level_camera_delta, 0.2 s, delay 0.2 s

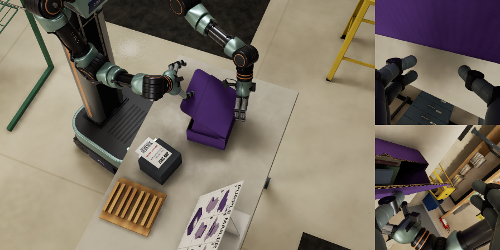R -53 1557 1121, 44 67 60, -33 -50 80, 92, tips 0 -55 146, 12 54 147, -12 54 147. L 158 1685 1055, -1 91 -42, 29 40 87, 56, tips 0 37 145, 12 -36 146, -12 -36 147. Base. Camera 1767, -3 86 51, 100 3 0

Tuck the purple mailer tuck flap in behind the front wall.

R476568508497501506501t500499500i500500500m500501500 L486528484494500498501t500500500i500500500m500500500 B500500500
